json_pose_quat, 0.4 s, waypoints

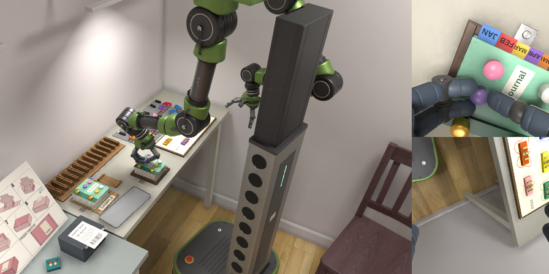R 190 -221 189, 41 0 -91, 91 0 41, 126, tips 0 -75 146, 12 74 147, -12 74 147. L 381 219 48, 0 0 -100, -85 -53 0, 9, tips 0 15 129, 12 -11 130, -12 -11 131. Base. Camera -586 1140 1179, 47 -66 -59, -78 -62 8
{"right": {"position": [0.190, -0.221, 0.189], "rotation": [0.148, 0.692, 0.692, 0.146], "gripper": 0.126, "thumb": [0.000, -0.075, 0.146], "index": [0.012, 0.074, 0.147], "middle": [-0.012, 0.074, 0.147]}, "left": {"position": [0.381, 0.219, 0.048], "rotation": [0.002, 0.875, -0.485, 0.001], "gripper": 0.009, "thumb": [0.000, 0.015, 0.129], "index": [0.012, -0.011, 0.130], "middle": [-0.012, -0.011, 0.131]}, "base": [0.000, 0.000, 0.000]}

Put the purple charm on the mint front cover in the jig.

{"left": {"thumb": [0.000, 0.016, 0.129], "index": [0.012, -0.011, 0.131], "middle": [-0.012, -0.011, 0.132]}}
